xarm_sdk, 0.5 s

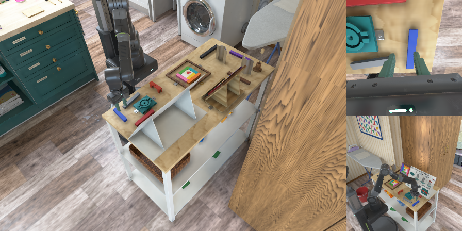R 414 -383 912, 0 0 -100, 4 -100 0, 38. Base. Camera 1271 -834 1949, -45 44 -78, 73 68 -4
arm.set_servo_cartesian([414.4, -383.1, 911.7, -180.0, 0.0, 2.2])
arm.set_gripper_position(290)
base.move(0.0, 0.0, 0.0)

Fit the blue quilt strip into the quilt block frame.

arm.set_servo_cartesian([403.7, -404.2, 902.2, -180.0, 0.1, -5.4])
